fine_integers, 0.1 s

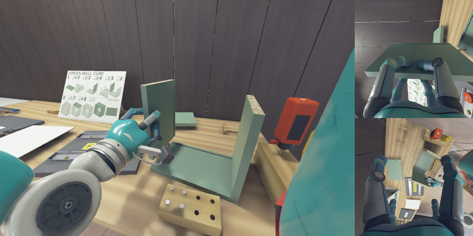R 306 -455 530, 0 0 -100, 0 100 0, 126, tips 0 -73 123, 72 0 123, 0 72 123, -72 0 123. L 389 -224 167, 43 -90 6, -61 -35 -71, 19, tips 0 16 121, 17 0 121, 0 -17 122, -16 0 122. Base. Head -46 23. Camera 141 -66 294, 64 -66 -40, -72 -70 0
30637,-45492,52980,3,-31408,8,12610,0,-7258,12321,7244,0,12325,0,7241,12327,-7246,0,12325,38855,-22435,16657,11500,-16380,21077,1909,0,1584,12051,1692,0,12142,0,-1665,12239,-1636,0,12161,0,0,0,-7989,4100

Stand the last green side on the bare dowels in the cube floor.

30623,-45470,52994,3,-31410,12,12610,0,-7253,12323,7235,0,12329,0,7235,12329,-7235,0,12329,38827,-22400,16662,11464,-16325,21125,391,200,-313,10803,-1847,100,8788,800,1335,10241,664,-100,10861,0,0,-1,-7979,4100
